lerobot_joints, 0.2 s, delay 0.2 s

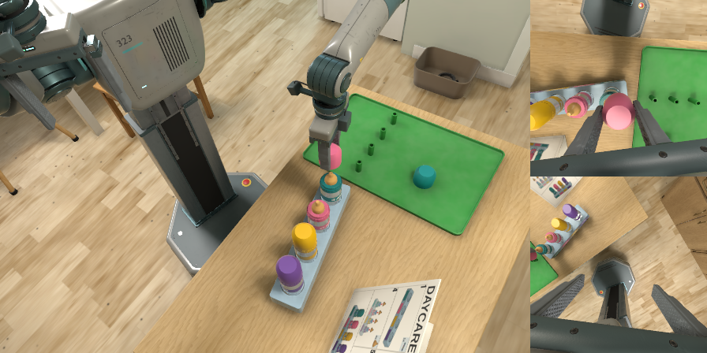R joints 136 49 -84 127 -41 101 -65, 339 -216 545, 0 0 -100, -50 -87 0, 128. L joints 100 41 -108 118 92 -77 -78, 523 185 205, -1 1 -100, -43 90 1, 55. Torso joints 846. Base. Camera 946 -227 998, -51 26 -82, 63 76 -14
{"right_j1.pos": 135.6, "right_j2.pos": 48.5, "right_j3.pos": -84.3, "right_j4.pos": 126.8, "right_j5.pos": -41.3, "right_j6.pos": 101.3, "right_j7.pos": -64.9, "right_grip.pos": 100, "left_j1.pos": 100.3, "left_j2.pos": 40.6, "left_j3.pos": -107.9, "left_j4.pos": 118.4, "left_j5.pos": 91.7, "left_j6.pos": -76.8, "left_j7.pos": -78.3, "left_grip.pos": 43, "t1.pos": 846.1, "forward.pos": 0.0, "left.pos": 0.0, "turn_left.pos": 0.0}

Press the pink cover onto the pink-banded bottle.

{"right_j1.pos": 135.7, "right_j2.pos": 48.5, "right_j3.pos": -84.2, "right_j4.pos": 126.7, "right_j5.pos": -41.2, "right_j6.pos": 101.3, "right_j7.pos": -64.9, "right_grip.pos": 100, "left_j1.pos": 98.5, "left_j2.pos": 26.9, "left_j3.pos": -106.0, "left_j4.pos": 105.0, "left_j5.pos": 94.3, "left_j6.pos": -76.5, "left_j7.pos": -78.2, "left_grip.pos": 42, "t1.pos": 844.8, "forward.pos": 0.1, "left.pos": -0.1, "turn_left.pos": 0.0}
